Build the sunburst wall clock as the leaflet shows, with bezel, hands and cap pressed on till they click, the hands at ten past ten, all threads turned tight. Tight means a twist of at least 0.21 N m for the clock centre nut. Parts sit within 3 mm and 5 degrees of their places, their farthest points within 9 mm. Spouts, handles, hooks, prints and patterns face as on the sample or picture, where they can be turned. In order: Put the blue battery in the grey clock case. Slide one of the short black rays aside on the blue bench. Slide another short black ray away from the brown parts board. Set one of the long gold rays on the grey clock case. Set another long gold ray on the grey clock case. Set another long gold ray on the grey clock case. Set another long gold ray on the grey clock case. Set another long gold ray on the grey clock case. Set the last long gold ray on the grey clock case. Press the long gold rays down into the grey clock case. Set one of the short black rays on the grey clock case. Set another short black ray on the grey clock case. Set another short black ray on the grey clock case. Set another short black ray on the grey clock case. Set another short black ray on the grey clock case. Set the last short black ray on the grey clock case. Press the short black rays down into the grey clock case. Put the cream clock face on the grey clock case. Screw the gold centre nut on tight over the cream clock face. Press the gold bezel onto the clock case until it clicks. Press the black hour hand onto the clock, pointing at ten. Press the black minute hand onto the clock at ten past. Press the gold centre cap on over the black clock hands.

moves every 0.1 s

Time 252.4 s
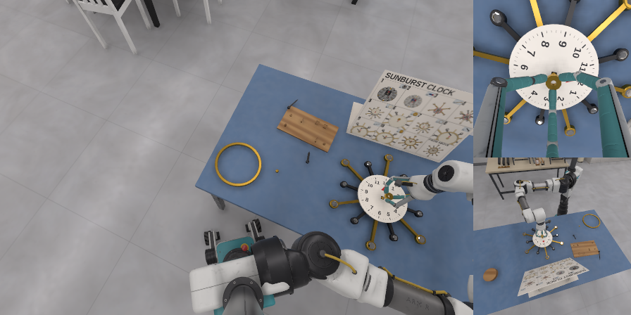C569 R651718295500600500563500578023t500484699i517510699m485510699e635648206

hold
hold
R499499500
hold
R498499501
Ri485493495m514492495
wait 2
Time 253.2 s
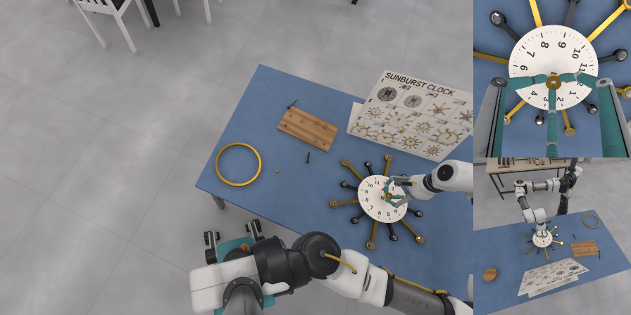C569 R650718295500600500563500578023t500484699i516511699m484509699e635648206

hold
R499503499500497500500i486491495m515494495
R499508499500495499500
R499513499
R499514499
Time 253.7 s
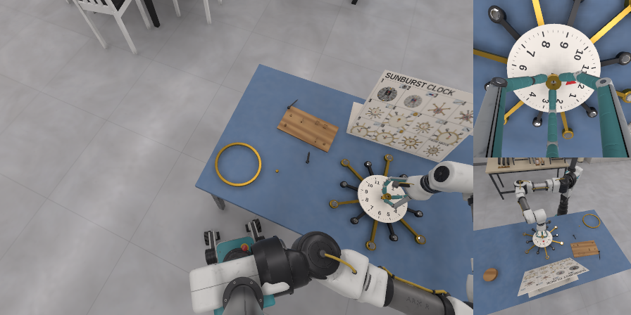C569 R650721295501600500560500580023t500484699i517510699m485510699e635648206

R499512500501499500500
R499510500
R499507500
R499505499
R499503499
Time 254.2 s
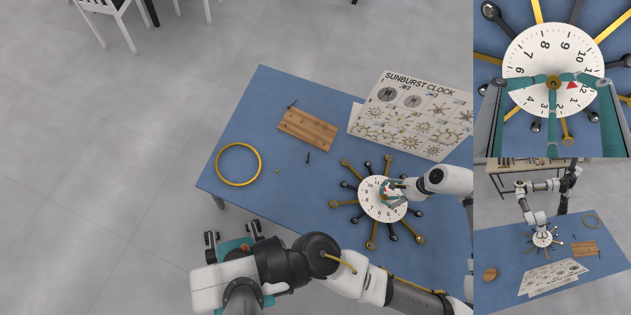C569 R650725295501600501559499581023t500484699i517510699m485510699e635649206

hold
hold
R499499500
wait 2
R499499500500512500500t500511496i482491493m518492493e502504504
R499499500500526501500m518491493
R498499500500546501500i481491493e502502504
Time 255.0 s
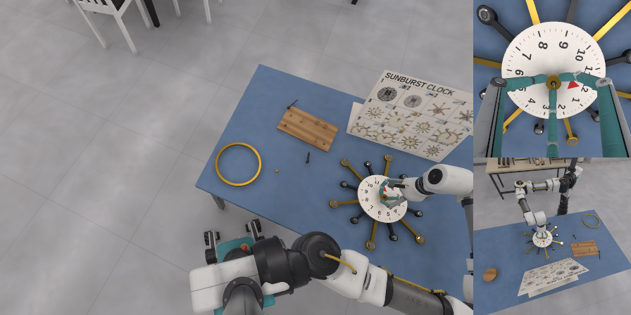C569 R650726295501600500567499574023t500483699i517509699m485510699e635649206

R498499500500561501500
R498499501500571500500e501498503
R498499501500576500500e501498503
R498499501500577500500
R499499501500577500500e501498502
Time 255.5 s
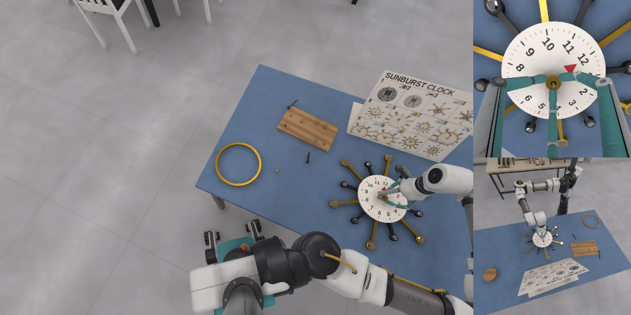C569 R650726296500600500599500487023t500484699i517510699m485510699e636648207

R499499501500576500500
R499499501500576500500e501499502
R500499500500577500500e501498502
R500499500500577500500i481493493m517489493e501499502
R500499500500577500500t500507499i486496496m511492496
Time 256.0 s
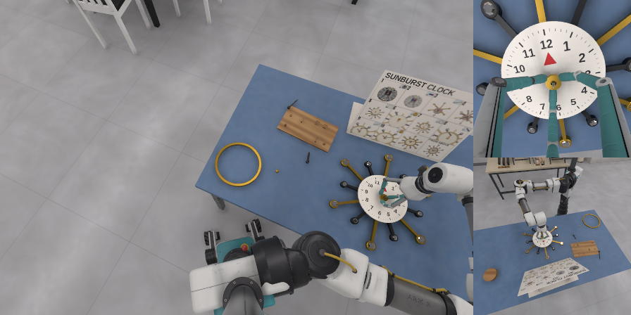C569 R650726296500600500534500406023t500484699i517510699m485510699e636646207

R500499500500577500500e501498503
R500499499500577500500i485495495
R500499499500577500500m512493495e501499502
R500499499500576500500t501509497i484494495m513493495
R500499499500576500500t501510497i483493495m515493495e501497503
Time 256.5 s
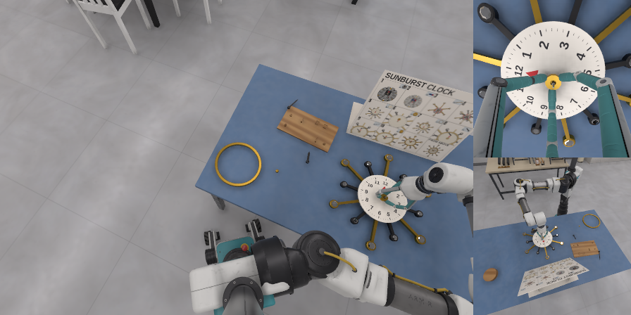C569 R651726296500600500440500420023t500483700i517510699m485509699e636645208

R500499499500576500500i483493494
R500499498500577500500m515492494e500497502
R499499498500577500500t501512496i481492493m517491493
R499499498500577500500e500496501
R499499498500577500500
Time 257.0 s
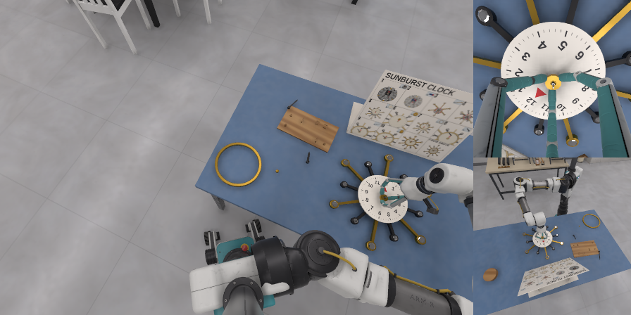C569 R651726296500600500404500527023t500483699i516510699m485509699e635641207

R498499498500577500500e501496502
R498499498500577500500
R498499499500574500500e500495501
R498499499500564500500
R498499499500550500500i482490493m518492493
